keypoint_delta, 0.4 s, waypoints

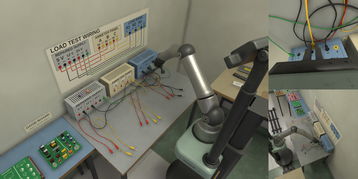R 149 986 1320, -24 87 43, -86 1 -51, 10. Base. Camera 1868, -1 67 74, 100 1 0

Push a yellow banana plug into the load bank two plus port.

R487521539458500478482499479 B500500500
